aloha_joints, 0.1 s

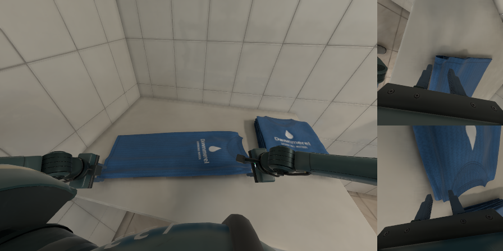R joints 89 37 -117 108 -127 51 -22, 487 -115 842, 41 16 -90, 84 32 44, 38. L joints 53 107 -97 132 -144 40 -16, 281 452 839, 40 14 -91, 85 31 42, 38. Torso joints 402. Base. Head 18 40. Camera 110 26 1340, 73 24 -64, 31 -95 0
[0.929, 1.864, -1.693, 2.298, -2.516, 0.704, -0.285, 0.34, 1.551, 0.643, -2.043, 1.886, -2.213, 0.885, -0.392, 0.34, 0.402, 0.000, 0.000, 0.000, 0.313, 0.699]

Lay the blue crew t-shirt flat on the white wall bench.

[0.960, 1.908, -1.686, 2.338, -2.442, 0.732, -0.350, 0.34, 1.600, 0.656, -2.059, 1.921, -2.162, 0.897, -0.401, 0.34, 0.402, 0.000, 0.000, 0.000, 0.311, 0.700]
